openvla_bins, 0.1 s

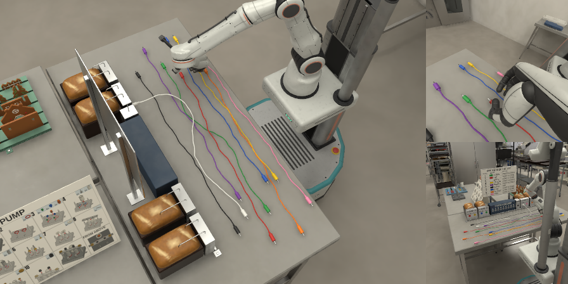R -131 -323 1952, -38 32 87, 67 -56 50, 9, tips 24 45 155, 25 89 157, 9 62 105, -14 57 94, -31 55 85. Base. Camera 1583, 4 -51 -86

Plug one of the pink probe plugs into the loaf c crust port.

135 122 133 132 136 140 17 128 128 128 128 128 128 128 128 128 128 128 128 128 128 128 128 128 128
